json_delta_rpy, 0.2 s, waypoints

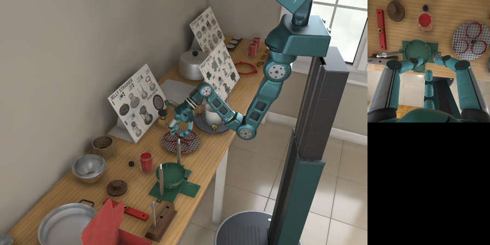R 483 -7 1075, 31 -2 -95, -68 -70 -21, 31, tips 0 -23 152, 20 12 152, -20 12 152. Base. Camera 328 1305 2144, 7 -79 -61, -100 -10 0

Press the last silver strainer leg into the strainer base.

{"arm": {"position": {"x": 7.1, "y": 55.7, "z": -0.3}, "rotation": {"roll": 0.4, "pitch": 0.1, "yaw": 8.0}, "thumb": {"thumb_x": 0.0, "thumb_y": -0.1, "thumb_z": 0.1}, "index": {"index_x": 0.3, "index_y": 0.4, "index_z": -0.1}, "middle": {"middle_x": 0.2, "middle_y": 0.0, "middle_z": 0.3}}, "base": {"forward": 0.2, "left": 0.0, "turn_left": 0.0}}
